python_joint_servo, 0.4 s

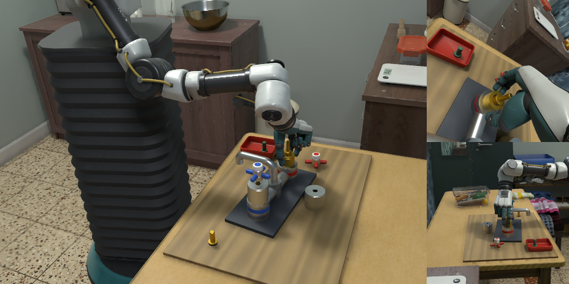R joints 29 20 69 52 -85 -68, 522 -303 88, 0 -1 -100, 47 88 -1, 43, tips 15 17 124, 24 76 125, 6 76 125, -10 41 62, -22 40 56. Torso joints 410. Base. Camera 512 -1253 682, -16 85 -50, 99 15 -7
arm.servo_j([0.503, 0.357, 1.203, 0.901, -1.475, -1.191])
arm.gripper.move(0.043)
arm.move_thumb(0.015, 0.017, 0.124)
arm.move_index(0.024, 0.076, 0.125)
arm.move_middle(0.006, 0.076, 0.125)
arm.move_ring(-0.010, 0.041, 0.062)
arm.move_little(-0.022, 0.040, 0.056)
torso.move(0.410)
base.move(0.000, 0.000, 0.000)

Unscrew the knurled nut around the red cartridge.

arm.servo_j([0.262, 0.258, 1.528, 0.418, -1.168, -0.280])
arm.move_thumb(0.015, 0.018, 0.124)
arm.move_index(0.024, 0.075, 0.125)
arm.move_middle(0.007, 0.075, 0.125)
arm.move_ring(-0.010, 0.041, 0.064)
arm.move_little(-0.022, 0.040, 0.058)
